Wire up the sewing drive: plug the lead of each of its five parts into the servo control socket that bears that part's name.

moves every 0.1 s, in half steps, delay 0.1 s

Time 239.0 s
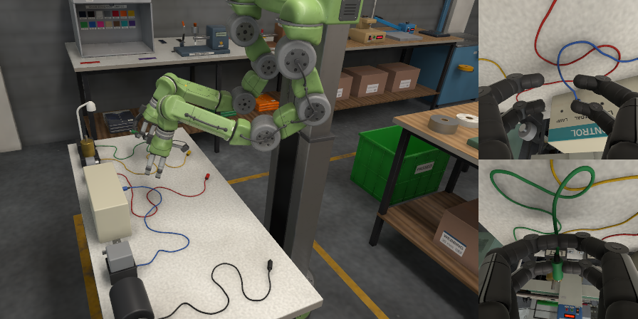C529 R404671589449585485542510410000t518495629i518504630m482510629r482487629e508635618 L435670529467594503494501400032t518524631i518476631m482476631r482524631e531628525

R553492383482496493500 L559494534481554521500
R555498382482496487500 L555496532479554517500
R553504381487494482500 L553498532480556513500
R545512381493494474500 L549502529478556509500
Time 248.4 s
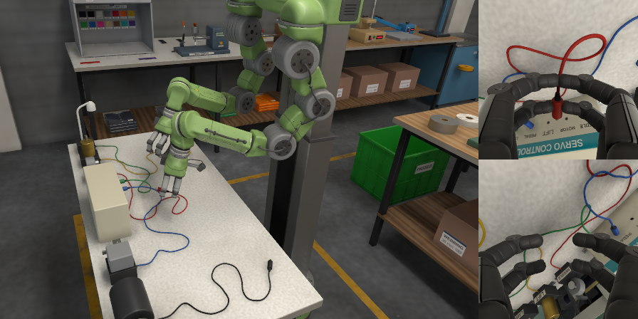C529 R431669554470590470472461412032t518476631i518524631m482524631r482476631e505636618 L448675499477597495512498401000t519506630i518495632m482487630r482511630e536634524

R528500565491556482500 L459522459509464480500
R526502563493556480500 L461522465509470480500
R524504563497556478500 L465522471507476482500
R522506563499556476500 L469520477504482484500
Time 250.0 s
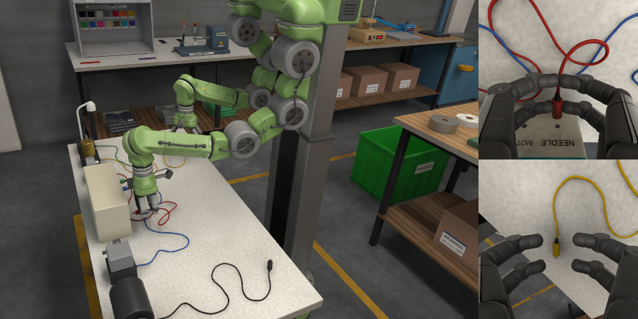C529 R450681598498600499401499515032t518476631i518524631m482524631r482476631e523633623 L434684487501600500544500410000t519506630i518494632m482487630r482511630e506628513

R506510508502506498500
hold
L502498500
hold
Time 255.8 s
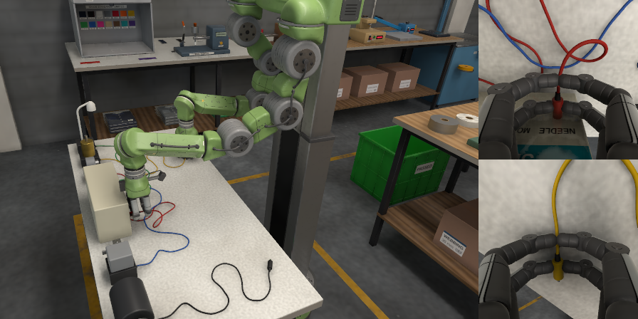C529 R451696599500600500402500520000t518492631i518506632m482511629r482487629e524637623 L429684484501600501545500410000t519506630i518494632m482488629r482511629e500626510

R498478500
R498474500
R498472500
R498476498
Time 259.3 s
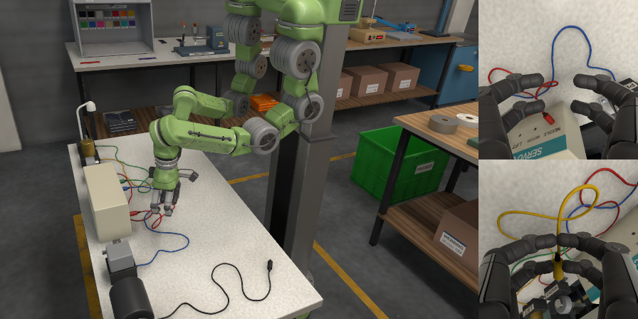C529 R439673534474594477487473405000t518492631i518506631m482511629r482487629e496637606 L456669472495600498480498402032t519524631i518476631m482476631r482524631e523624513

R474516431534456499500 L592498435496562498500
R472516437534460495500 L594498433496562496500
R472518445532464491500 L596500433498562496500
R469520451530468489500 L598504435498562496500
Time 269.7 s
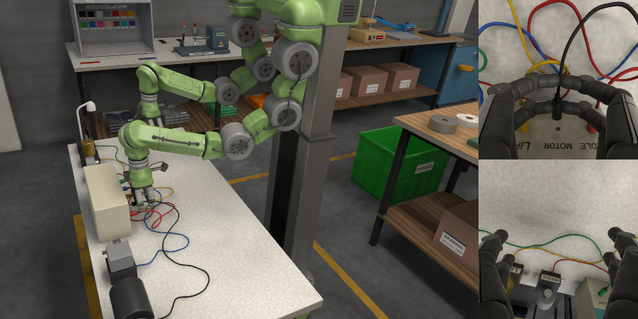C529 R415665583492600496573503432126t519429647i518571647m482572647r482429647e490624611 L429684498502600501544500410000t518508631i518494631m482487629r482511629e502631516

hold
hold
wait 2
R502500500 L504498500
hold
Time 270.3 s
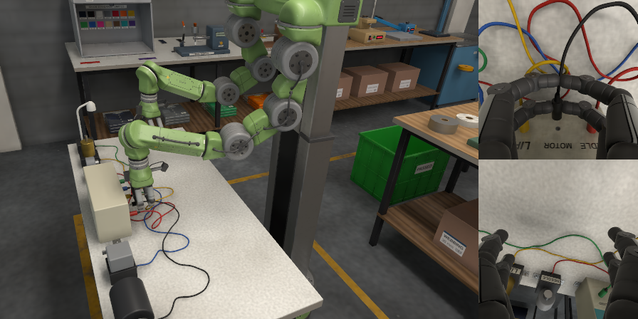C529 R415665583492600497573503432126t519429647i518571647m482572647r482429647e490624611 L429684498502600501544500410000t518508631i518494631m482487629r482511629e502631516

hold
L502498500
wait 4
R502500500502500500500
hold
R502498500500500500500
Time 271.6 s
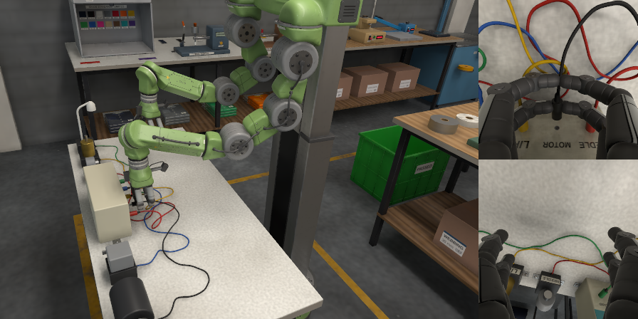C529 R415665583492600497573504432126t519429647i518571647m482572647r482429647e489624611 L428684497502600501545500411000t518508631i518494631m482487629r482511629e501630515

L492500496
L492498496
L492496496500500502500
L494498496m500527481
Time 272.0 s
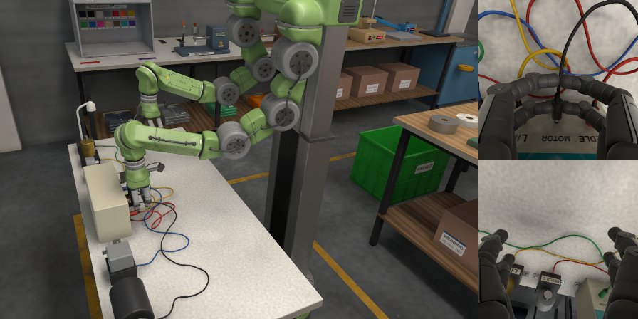C529 R415665583492600497573504432126t519429647i518571647m482572647r482429647e489624611 L426684496502600501545500411000t518508631i518494631m482487629r482511629e499630515

L492498496
L490498494
L488498492
L484498490
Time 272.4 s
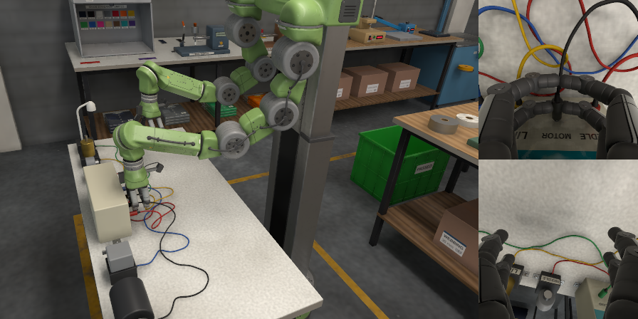C529 R415665583492600497573504432126t519429647i518571647m482572647r482429647e489624611 L425684496502600501545500411000t518508631i518494631m482487629r482511629e498629514

L482498489
L478496487
L476496485
hold
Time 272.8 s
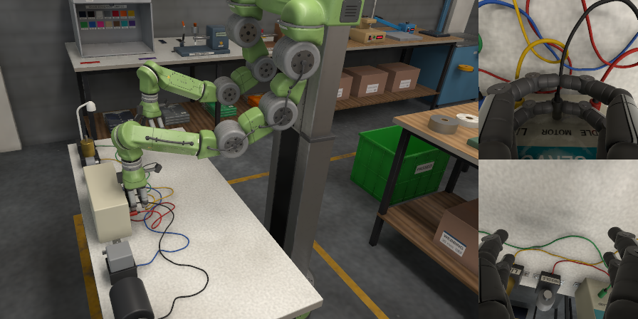C529 R416665583492600497573504432126t519429647i518571647m482572647r482429647e489624611 L424684495502600501545500411000t518508631i518494631m482487629r482511629e496628513

hold
L488498492
L492496494
hold
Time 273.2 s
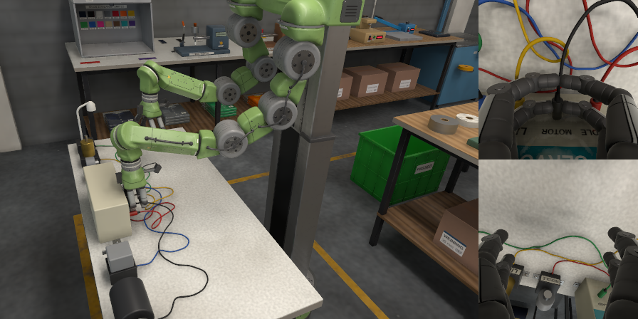C529 R416665583492600497573504432126t519429647i518571647m482572647r482429647e489624611 L424684495501600501545500411000t518508631i518494631m482487629r482511629e497629514

hold
hold
L496498496m500526481r500474481
L500498498t501486489i500522481m500521486r500480486
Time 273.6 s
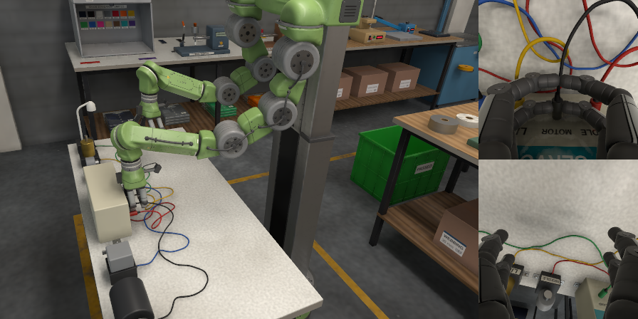C529 R415665583492600497573504432126t519429647i518571647m482572647r482429647e489624611 L424684495502600501545500411000t518508631i518494631m482487629r482511629e497629514

L500498500t501498496i500506493m500509496r500493496
Lt500507500i500491499m500498501r500504501
Lt500509500i500488499m500496501r500506501
Lt500509501i500487501m500495501r500506501
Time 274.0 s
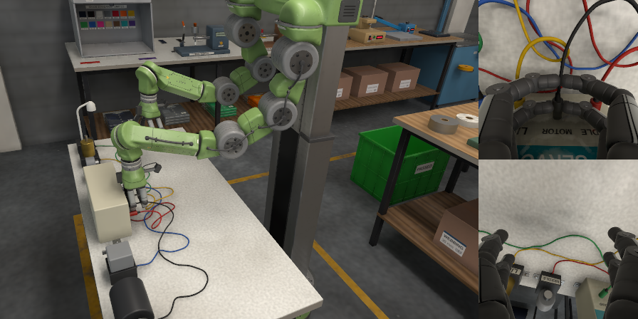C529 R415665583492600497573504432126t519429647i518571647m482572647r482429647e489624611 L424684495501600501545500411003t518511630i518492629m482487630r482513630e497629514

L502496500t500504501i500493501m500496501r500505501
L504490500i500498501m500495502r500505502
L506482500r500505502
L510474502t500501500i500499500m500496501r500506502
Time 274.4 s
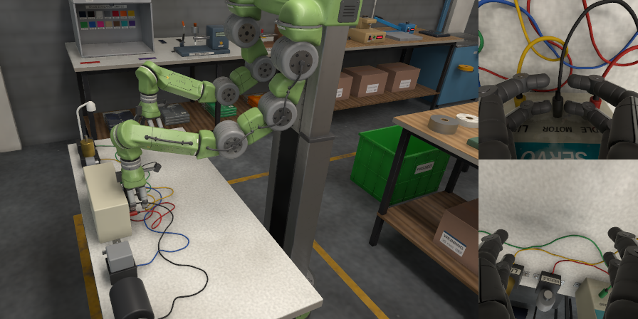C529 R415665583492600497573504432126t519429647i518571647m482572647r482429647e489624611 L424683495502600501545500411019t518517631i518483631m482482631r482517631e497629514

L518466509500500504500t500507500i500493500m500494500r500507500
L530462515500500508500m500495499
L547460525495500518500r500503499
L563464532493502530500t500501500i500499500m500500499r500500499
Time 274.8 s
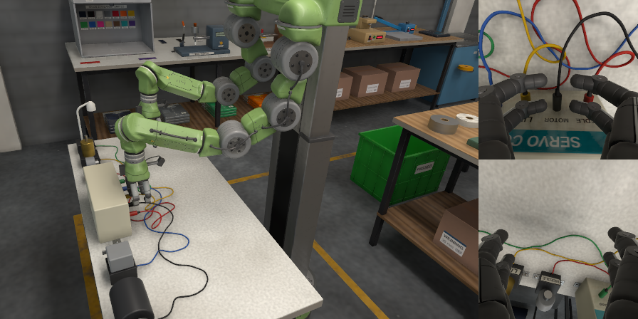C529 R415665583492600497573504432126t519429647i518571647m482572647r482429647e489624611 L428676497497600500545502411030t518523631i518477631m482477631r482524631e505631516

L573474536491504538500t500505500i500495500m500495500r500504500
L571482534491504542500t500510502i500490503m500490503r500510503
L561488530491504542500t500513507i500485510m500484510r500515510
L547490525491504540500t500517515i500483515m500482515r500517515
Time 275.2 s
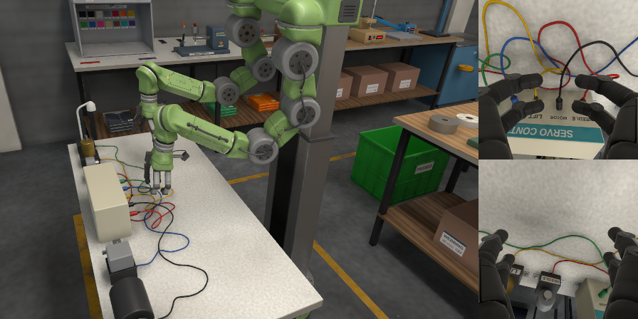C529 R415665583492600497573504432126t519429647i518571647m482572647r482429647e489624611 L441670504470595494542508409044t518530632i518470632m482471632r482530632e533640523

L541490525491506532500t500516513i500486511m500486511r500514511
L539488525493506526500t500516508i500482507m500482507r500518507
L539488523498506514500t500516502i500482502m500482502r500518502
L537488521500506504500t500519500i500480501m500480501r500520501
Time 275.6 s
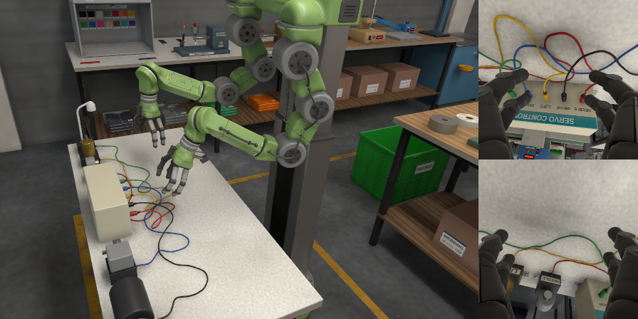C529 R415665583492600497573504432126t519429647i518571647m482572647r482429647e489624611 L449668509450586491536511407085t518550647i518449647m482449646r482551646e552642527

L532492517500504498500t500516500i500483500m500483500r500517500
L524494513500502496500t500512500
hold
hold
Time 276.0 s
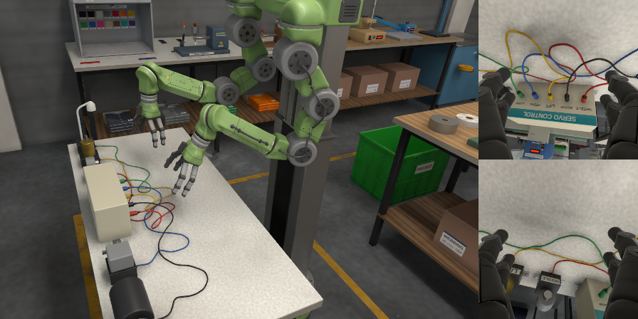C529 R415665583492600497573504432126t519429647i518571647m482572647r482429647e489624611 L454666512451587492534511407123t518569647i518430647m482430647r482570647e555641527

L502500500
hold
hold
hold
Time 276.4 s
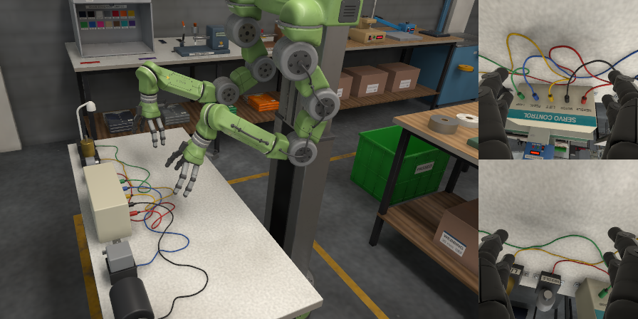C529 R415665583492600497573504432126t519429647i518571647m482572647r482429647e489624611 L454666512451587492534511407126t518571647i518429647m482429647r482571647e555641527

hold
hold
hold
hold
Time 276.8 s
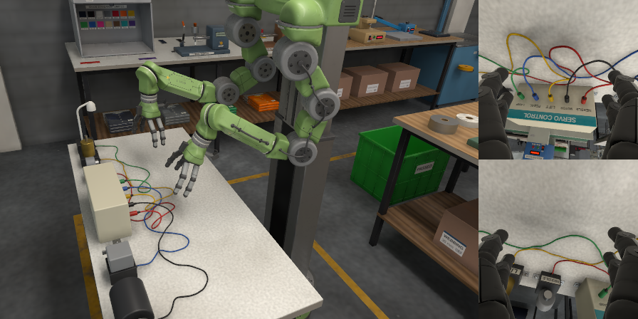C529 R415665583492600497573504432126t519429647i518571647m482572647r482429647e489624611 L454666512451587492534511407126t518571647i518429647m482429647r482571647e555641527

hold
hold
hold
hold
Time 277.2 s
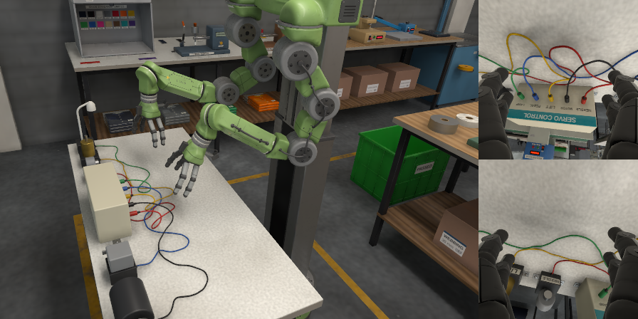C529 R415665583492600497573504432126t519429647i518571647m482572647r482429647e489624611 L454666512451587492534511407126t518571647i518429647m482429647r482571647e555641527

done
